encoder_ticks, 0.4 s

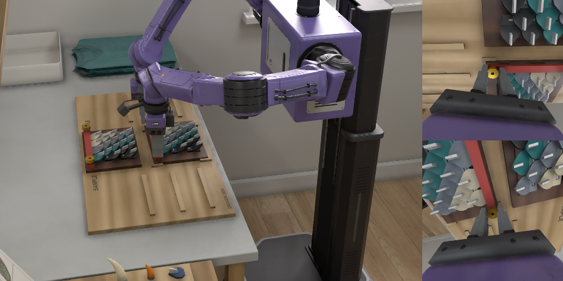R joints 142 -12 17 101 11 -46 129, 484 -92 54, 0 0 -100, 99 -10 0, 24. L joints 103 31 70 101 -55 -89 -100, 486 88 53, 0 0 -100, -22 -98 0, 23. Torso joints 682. Base. Camera 708 1709 1044, -19 -84 -51, -98 22 0
3669,1907,2236,3200,2170,1523,3519,24,3219,2405,2839,3194,1418,1039,908,23,682,0,0,2048

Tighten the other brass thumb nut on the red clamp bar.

3664,1933,2253,3201,2121,1520,3426,38,3235,2395,2820,3190,1430,1052,1030,37,682,0,0,2048
